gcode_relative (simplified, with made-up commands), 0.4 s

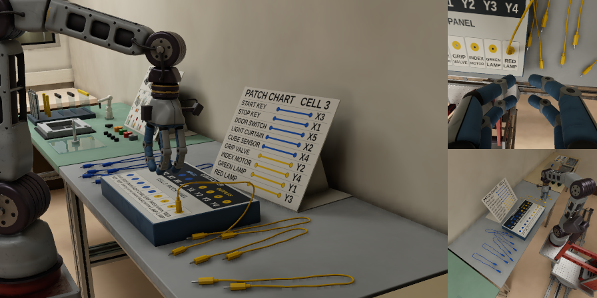R 613 -224 180, -10 0 -99, 11 -99 -2, 18, tips 19 -17 146, 18 17 146, -18 17 146, -18 -17 147. Base. Camera 201 -1403 510, 42 88 -23, 90 -44 -6

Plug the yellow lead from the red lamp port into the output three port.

G91 G1 X-6.9 Y-38.6 Z-13.6 A-2.1 B16.6 C-1.6 S18.1
